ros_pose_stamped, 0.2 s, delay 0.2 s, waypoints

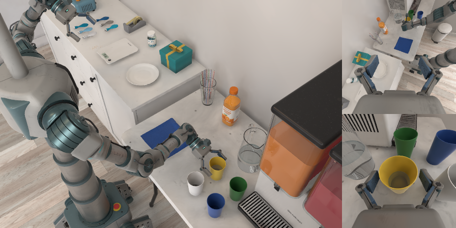R 529 -375 72, 19 -88 -43, -98 -21 1, 96. L 300 239 558, 41 -66 -63, -91 -38 -19, 96. Base. Camera -34 -918 1318, 35 56 -75, 82 -57 -5
right_pose: {position: {x: 0.5290, y: -0.3749, z: 0.0719}, orientation: {x: 0.660, y: -0.530, z: 0.411, w: 0.337}}
right_gripper: {position: 0.0960}
left_pose: {position: {x: 0.2999, y: 0.2391, z: 0.5580}, orientation: {x: 0.727, y: -0.535, z: 0.399, w: 0.160}}
left_gripper: {position: 0.0960}
base: {forward: 0.0000, left: 0.0000, turn_left: 0.000}

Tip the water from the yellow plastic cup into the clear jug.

right_pose: {position: {x: 0.5293, y: -0.3750, z: 0.0703}, orientation: {x: 0.658, y: -0.531, z: 0.413, w: 0.339}}
right_gripper: {position: 0.0590}
left_pose: {position: {x: 0.2998, y: 0.2384, z: 0.5582}, orientation: {x: 0.727, y: -0.536, z: 0.399, w: 0.160}}
base: {forward: 0.0000, left: -0.0002, turn_left: 0.000}
